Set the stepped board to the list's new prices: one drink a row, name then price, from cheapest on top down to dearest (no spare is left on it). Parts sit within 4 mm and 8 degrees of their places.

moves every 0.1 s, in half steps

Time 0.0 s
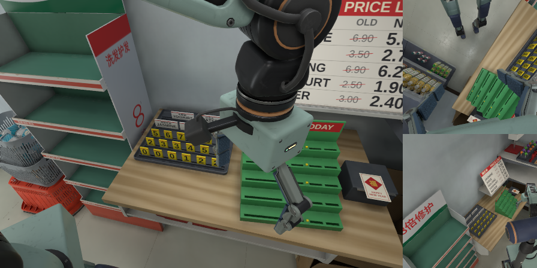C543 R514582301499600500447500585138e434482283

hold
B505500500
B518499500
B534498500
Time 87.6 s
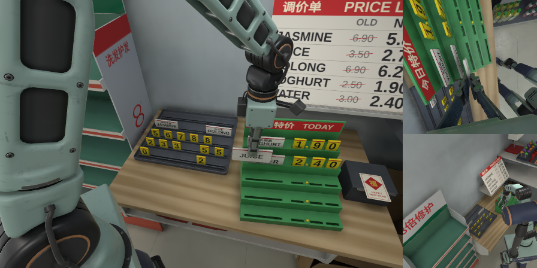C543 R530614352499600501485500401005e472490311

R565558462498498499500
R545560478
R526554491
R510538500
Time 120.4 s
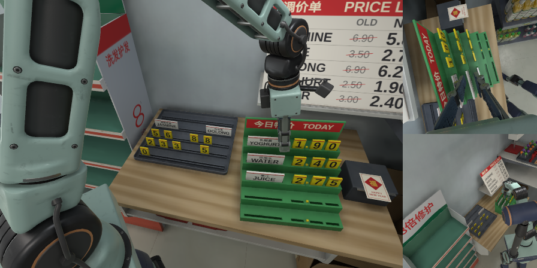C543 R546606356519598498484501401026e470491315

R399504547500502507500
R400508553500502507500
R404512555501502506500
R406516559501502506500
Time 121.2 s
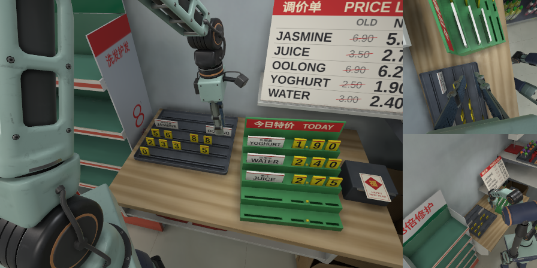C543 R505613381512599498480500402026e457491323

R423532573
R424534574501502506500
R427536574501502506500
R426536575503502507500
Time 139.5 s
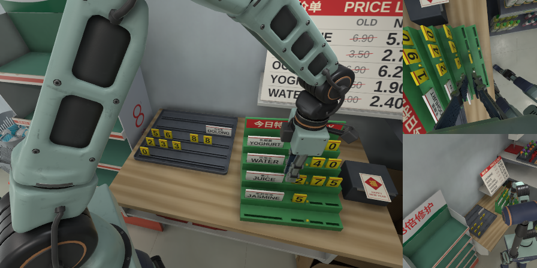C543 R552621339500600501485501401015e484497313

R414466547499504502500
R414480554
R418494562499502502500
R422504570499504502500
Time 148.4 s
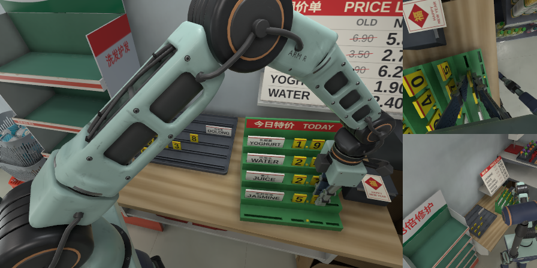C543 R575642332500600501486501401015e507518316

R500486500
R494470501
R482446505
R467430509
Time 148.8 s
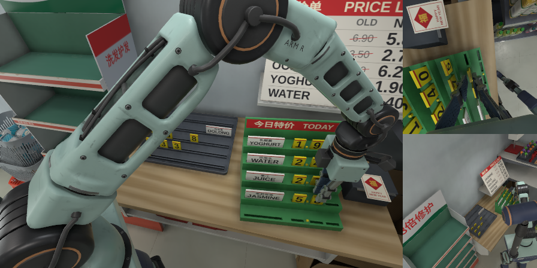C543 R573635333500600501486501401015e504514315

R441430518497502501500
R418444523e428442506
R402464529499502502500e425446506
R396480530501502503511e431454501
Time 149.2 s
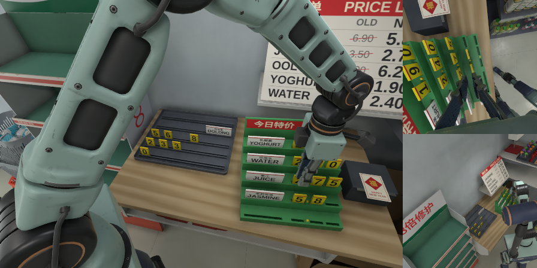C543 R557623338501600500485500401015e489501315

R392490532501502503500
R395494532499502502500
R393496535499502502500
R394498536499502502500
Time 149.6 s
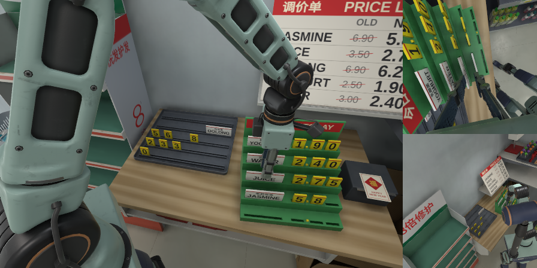C543 R534621345501600500483500401026e475493314

R393502538
R397506540502502501500
R397508543
R398510546499502502500
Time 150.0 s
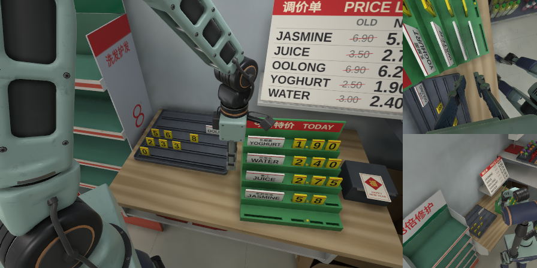C543 R511622353501600501482501402026e464489313

R398512549499502502500e460498516
R400514550501502503500e462500520
R401516551501502503500
R403518552501504503500
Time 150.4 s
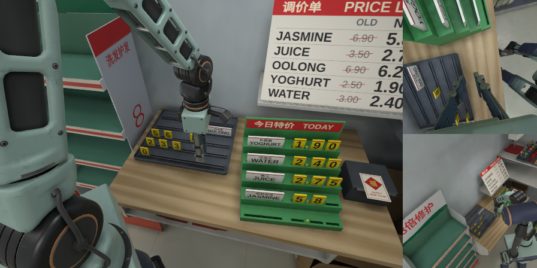C543 R489625364501600500480500402026e455488317

R402522554
R404522555502502501500
R405522553
R404522555502502501500
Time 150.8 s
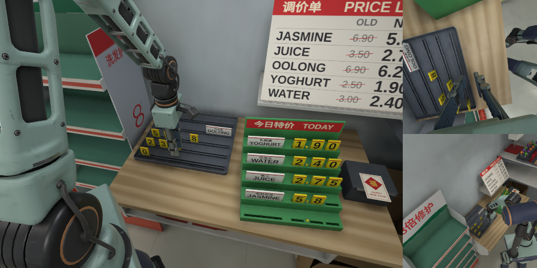C543 R468630376501600500478500402026e448491325

R405522553
R404522555501502503500e455522540
R406524552
R413526549502502501500
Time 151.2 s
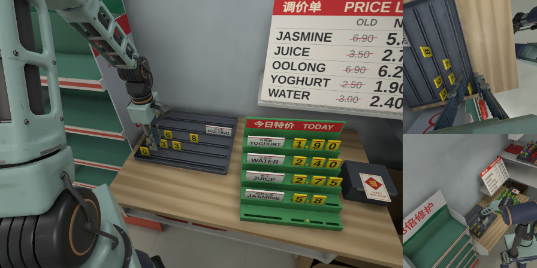C543 R447635388500600499476500403026e439496334

R425528541502502501500
R444530532
R469524517
R485516507
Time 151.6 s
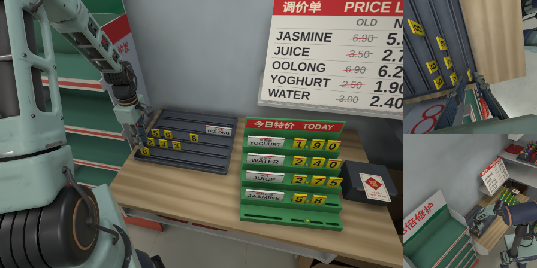C543 R435641395500600499476500403026e433502340

R495508504
R499506502
hold
R501502498
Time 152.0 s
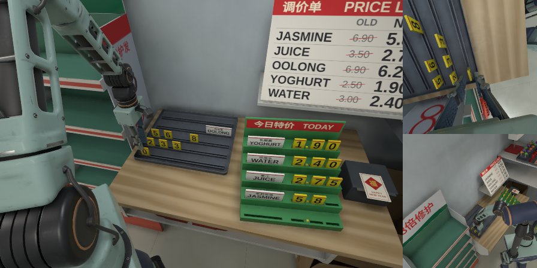C543 R434643395500600500476500403026e433503341

hold
hold
hold
R500508500
R500518500
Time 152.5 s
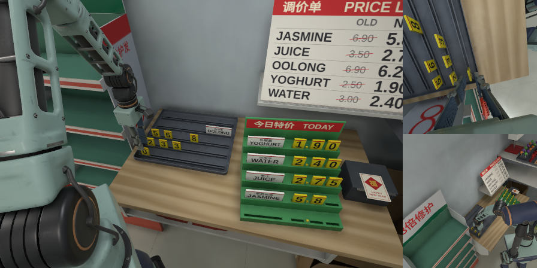C543 R434643395500600500476500403026e433503342

R502528501
R502534501
R500528500
R500516500500500500474
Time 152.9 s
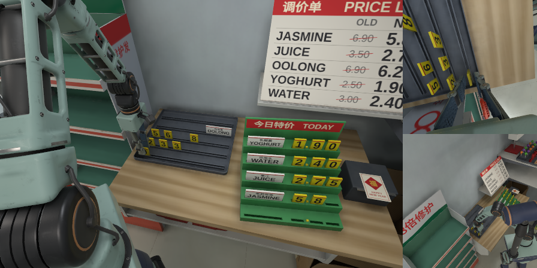C543 R434650395500600500476500403026e433507346

R500506500
R500504500
hold
hold
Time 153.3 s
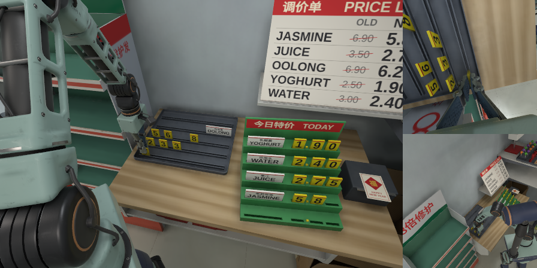C543 R434651395500600500476500403005e433507346

hold
R500486500
R501470498
R506444495
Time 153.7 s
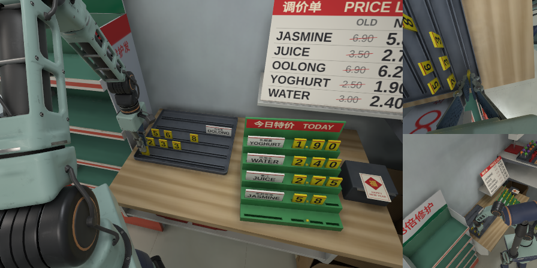C543 R434647395500600500476500403005e433505344

R517424490
R540418477e515452440
R561430462498498499500
R577454451
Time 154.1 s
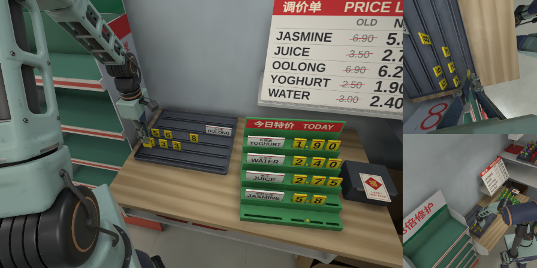C543 R442631390500600501476501403005e437495332

R589474445498498499500
R596488442
R595496444498498499500
R596498442
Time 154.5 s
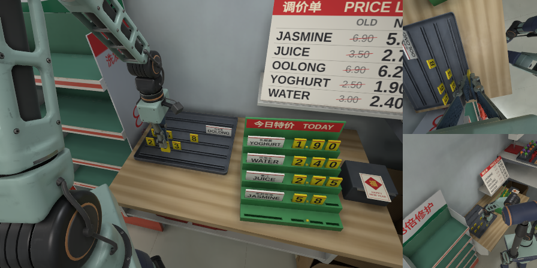C543 R462628378500600500478500403005e446490323

R594498441498498499500
R594498441
R596496442499498497500e528494481
R594496441e527496482
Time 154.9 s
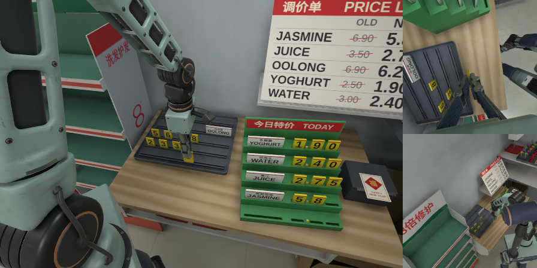C543 R483627365500600500479500402005e454488318

R594498441498498499500e531500483
R594498441498498499500e535502485
R594498441498498499500e535502488
R597496441e538504490
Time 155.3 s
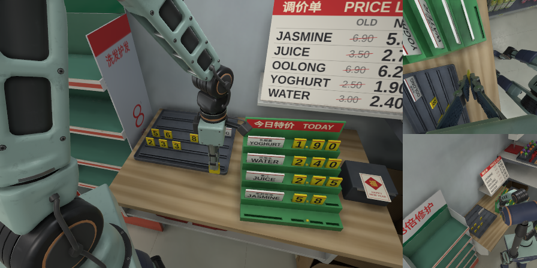C543 R504626352499600500481500402005e462488314

R596498442499498497500e538508490
R594498441e541510490
R593498443500498500500e545512492
R596498442
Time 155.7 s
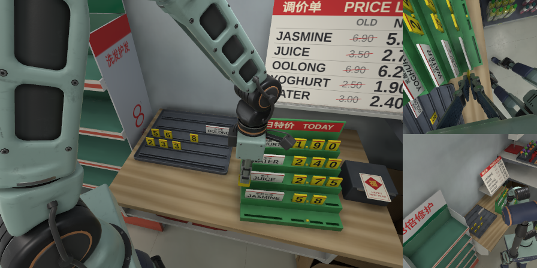C543 R524626339499600500482500402005e472491312

R596500445498498499500
R597500448499498497500
R600502450
R601504456499498497500
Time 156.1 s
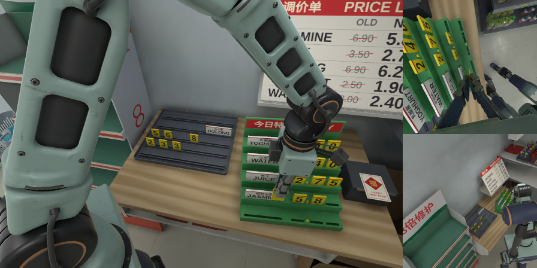C543 R546626327499600500483500401005e484496310

R604508463
R604512472
R605518485501498498500
R603526503
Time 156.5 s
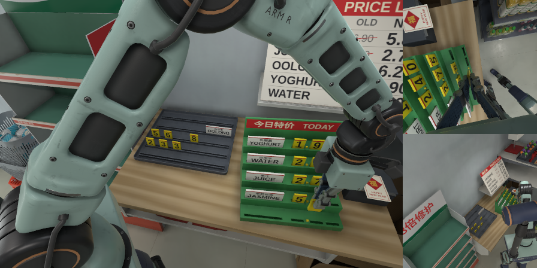C543 R569628321499600500485500401005e499506309

R595530517
R569532533499498497500
R544528542
R521518536
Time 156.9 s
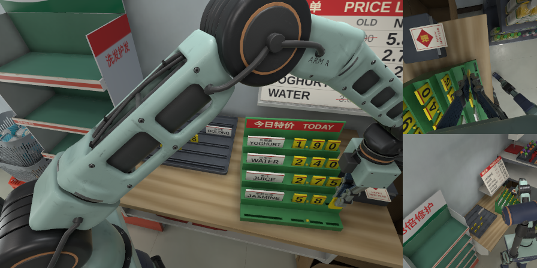C543 R585635327499600500486500401005e511521312

R509508526
R502504511
hold
R500502500
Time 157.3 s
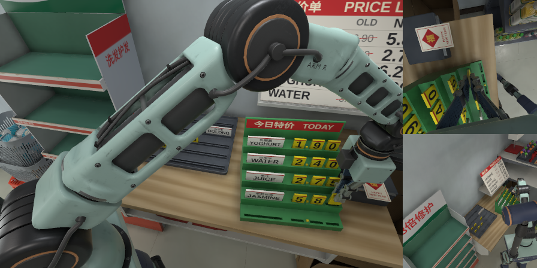C543 R586637330500600500486500401005e511522313

R500502500
hold
hold
hold
R501502503
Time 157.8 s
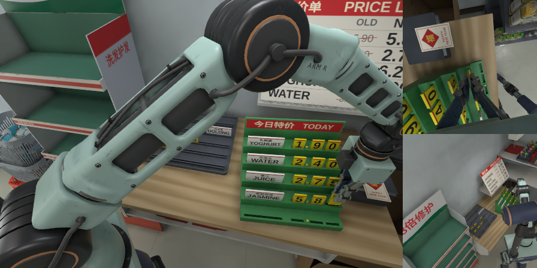C543 R586637330500600500486500401005e511523313

R501508503
R499510504
R499512502
R500512500
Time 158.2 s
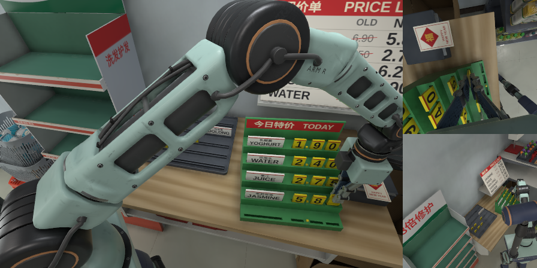C543 R586639331500600500486500401005e512524314

R500512500
R500510500
R500510500
R500510500
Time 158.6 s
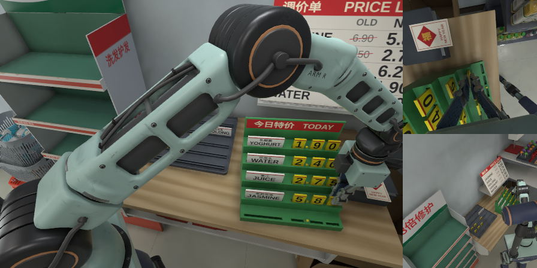C543 R586641331500600500486500401005e513525314

hold
R500502500
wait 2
R500502500500500500510
R500500500500500500509
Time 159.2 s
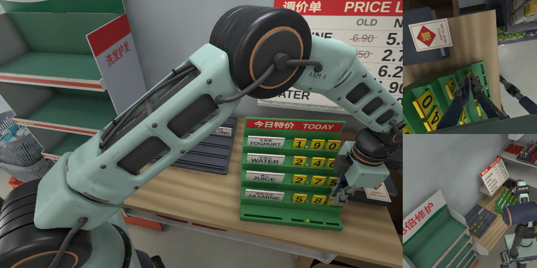C543 R586642331500600500486500401006e513525314

hold
hold
hold
hold
R499486502
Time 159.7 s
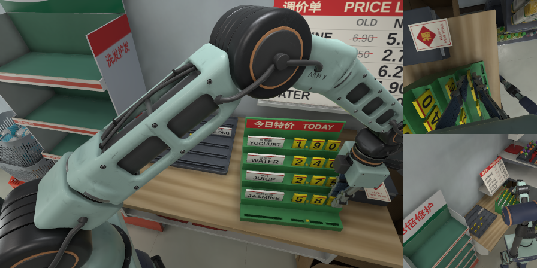C543 R586642331500600500486500401015e513525314

R496470502
R488444506
R478424511
R461414521
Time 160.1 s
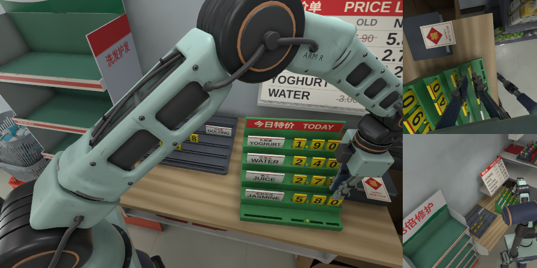C543 R583631332501600500486500401015e508518313

R442416531499502502500
R428430540
R419440546499502502511
R415448548499502502500
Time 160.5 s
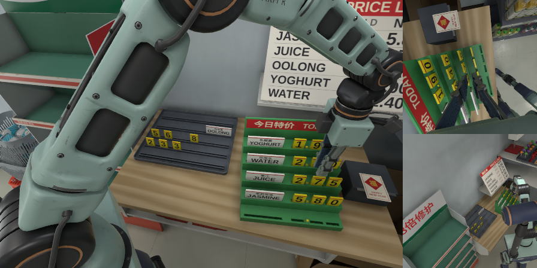C543 R571616339501600500485500401015e494504314

R411452551499502502500e431454508
R409454551501504503500e432460507
R411454551
R413458552499502502500
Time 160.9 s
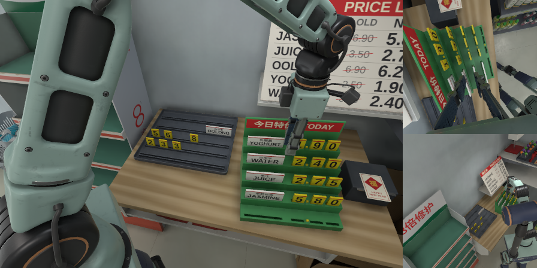C543 R549604352501600500483500402026e479495314

R414462557499502502500
R416470566501502503500
R418478572501504503500
R424492578
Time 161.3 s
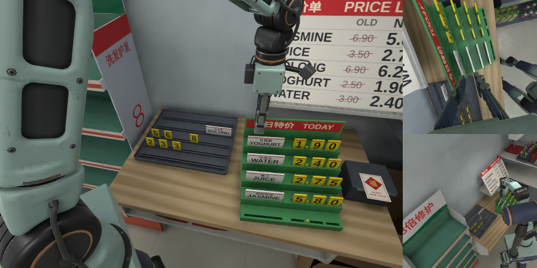C543 R533597364500600500481500402026e469491314

R431504586500502500500
R442518591
R452530593502502501500e496526555
R462542593502504501500
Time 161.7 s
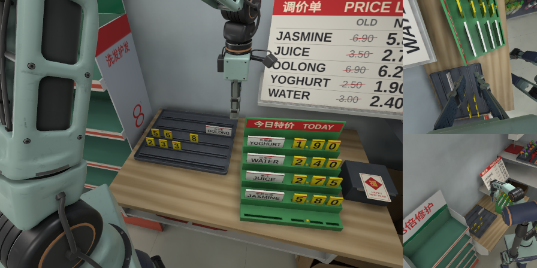C543 R517600385500600500479500402026e466494323

R469552593
R478558592502502501500
R481562591502502501500
R482570585
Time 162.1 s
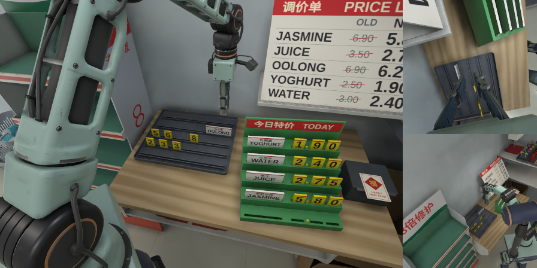C543 R512613405500600499477499403026e469506339

R484578576503502499500
R489586561
R493590546
R497584529e504552537
